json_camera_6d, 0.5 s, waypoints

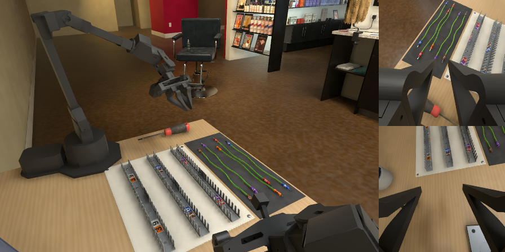R 72 181 387, -35 41 84, 90 -9 42, 66. L -8 -62 849, 51 86 -7, -63 32 -70, 20. Camera 478, -3 -89 -46
{"right": {"position": [0.072, 0.181, 0.387], "rotation": [-0.248, -0.909, 0.336, 0.904, -0.092, 0.417], "gripper": 0.066}, "left": {"position": [-0.008, -0.062, 0.849], "rotation": [0.582, -0.401, -0.707, -0.635, 0.320, -0.704], "gripper": 0.020}}

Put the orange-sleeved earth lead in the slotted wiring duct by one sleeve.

{"right": {"position": [0.072, 0.181, 0.387], "rotation": [-0.246, -0.909, 0.337, 0.905, -0.091, 0.416], "gripper": 0.066}, "left": {"position": [0.080, 0.016, 0.873], "rotation": [0.343, -0.315, -0.885, -0.857, 0.281, -0.433], "gripper": 0.020}}
